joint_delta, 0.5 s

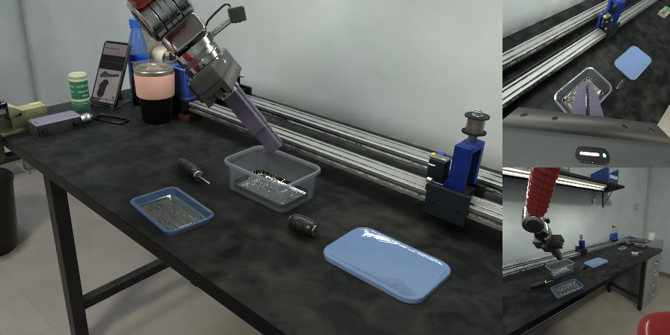R joints 32 33 107 116 -39 114, 463 -463 94, -5 -64 -77, -100 9 0, 4. Camera -323 -431 416, 91 0 -42, 1 -100 1

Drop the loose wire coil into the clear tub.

R500530503463514547501
